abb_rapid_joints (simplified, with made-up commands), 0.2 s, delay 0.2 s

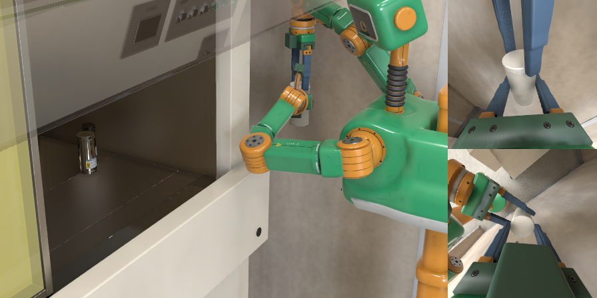R joints 151 -19 139 60 33 105 107, 372 -189 1140, 0 0 -100, 77 -64 0, 52. L joints 80 9 -70 105 -125 46 31, 374 -197 1078, 31 -88 -35, -94 -34 2, 48. Torso joints 765. Camera -420 1545 1734, 47 -79 -38, -86 -51 0
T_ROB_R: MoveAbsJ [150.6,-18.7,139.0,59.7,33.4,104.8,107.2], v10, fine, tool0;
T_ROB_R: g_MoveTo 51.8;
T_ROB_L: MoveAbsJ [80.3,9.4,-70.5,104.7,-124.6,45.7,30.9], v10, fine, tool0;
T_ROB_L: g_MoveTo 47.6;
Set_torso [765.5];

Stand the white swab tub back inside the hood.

T_ROB_R: MoveAbsJ [151.0,-18.9,139.2,60.6,33.3,104.1,121.9], v20, fine, tool0;
T_ROB_R: g_MoveTo 42.0;
T_ROB_L: MoveAbsJ [80.0,9.2,-70.6,105.3,-126.3,46.3,32.2], v20, fine, tool0;
T_ROB_L: g_MoveTo 38.9;
Set_torso [766.4];
